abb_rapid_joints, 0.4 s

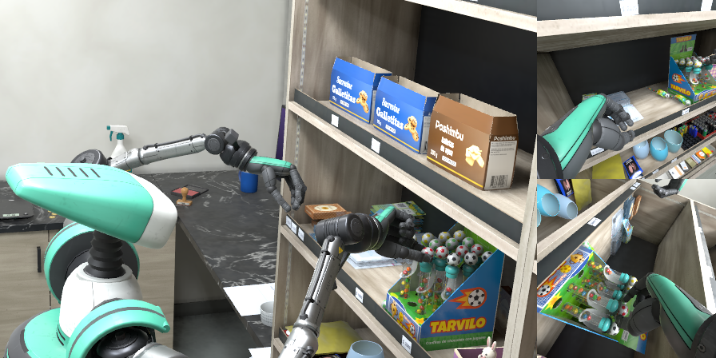R joints 108 64 -66 108 78 -54 -50, 567 -215 170, 92 -21 -34, 23 97 1, 15, tips 16 26 125, 15 68 125, 6 43 74, -10 40 66, -21 39 59. L joints -8 109 44 112 118 -46 38, 472 196 124, 20 -56 -81, -95 10 -30, 5, tips 15 -37 125, 21 -57 125, 4 -57 125, -13 -57 122, -28 -60 109. Torso joints 295. Base. Camera -201 -1465 745, 33 89 -30, 94 -33 5
T_ROB_R: MoveAbsJ [108.4,63.7,-65.9,107.9,78.5,-53.6,-50.4], vmax, fine, tool0;
T_ROB_R: g_MoveTo 15.0;
T_ROB_R: Set_thumb [15.6,25.7,124.6];
T_ROB_R: Set_index [15.0,68.2,125.2];
T_ROB_R: Set_middle [6.2,43.2,74.1];
T_ROB_R: Set_ring [-9.6,40.2,65.7];
T_ROB_R: Set_little [-21.1,39.3,59.5];
T_ROB_L: MoveAbsJ [-8.4,109.0,43.5,112.4,117.6,-46.2,37.8], vmax, fine, tool0;
T_ROB_L: g_MoveTo 5.2;
T_ROB_L: Set_thumb [14.7,-36.8,124.5];
T_ROB_L: Set_index [21.2,-57.1,125.2];
T_ROB_L: Set_middle [4.1,-56.7,125.1];
T_ROB_L: Set_ring [-12.5,-57.2,121.8];
T_ROB_L: Set_little [-27.8,-59.6,109.4];
Set_torso [295.2];
Set_base [0.0,0.0,0.0];

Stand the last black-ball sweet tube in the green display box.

T_ROB_R: MoveAbsJ [110.1,64.8,-64.0,111.4,79.9,-56.4,-48.9], vmax, fine, tool0;
T_ROB_R: g_MoveTo 16.6;
T_ROB_R: Set_thumb [14.6,23.7,124.6];
T_ROB_R: Set_index [15.0,70.2,125.2];
T_ROB_R: Set_middle [6.1,43.5,74.0];
T_ROB_R: Set_ring [-9.7,40.1,64.8];
T_ROB_R: Set_little [-20.9,39.3,59.7];
T_ROB_L: g_MoveTo 5.3;
T_ROB_L: Set_thumb [14.6,-36.7,124.1];
T_ROB_L: Set_index [21.2,-57.2,125.2];
T_ROB_L: Set_middle [4.1,-56.9,125.2];
T_ROB_L: Set_ring [-12.5,-57.1,121.8];
T_ROB_L: Set_little [-27.8,-59.4,109.4];
